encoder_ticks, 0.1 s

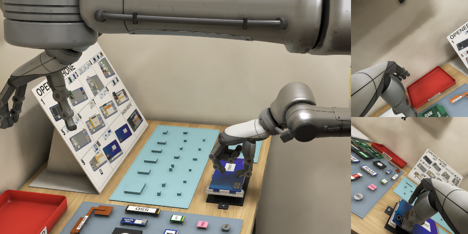R joints -32 20 -14 129 -3 -47 20, 362 -322 73, 18 0 -98, 98 0 18, 10, tips 16 32 124, 18 69 124, 7 47 80, -11 43 71. L joints 89 32 -83 85 -123 70 -101, 672 -26 311, 0 0 -100, -100 0 0, 104, tips 9 10 133, 25 -112 135, 6 -113 135, -11 -113 131. Torso joints 882. Base. Camera 195 876 736, 22 -89 -39, -97 -23 -2
1679,2280,1889,3516,2017,1515,2276,10,16,32,124,18,69,124,7,47,80,-11,43,71,3060,2411,1104,3012,652,2849,904,104,9,10,133,25,-112,135,6,-113,135,-11,-113,131,882,0,0,2048

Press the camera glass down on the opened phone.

1679,2279,1889,3516,2016,1516,2276,9,17,33,123,18,68,124,7,47,79,-11,43,70,3059,2410,1104,3011,652,2848,903,104,9,10,133,25,-112,135,6,-113,135,-11,-113,131,882,0,0,2048
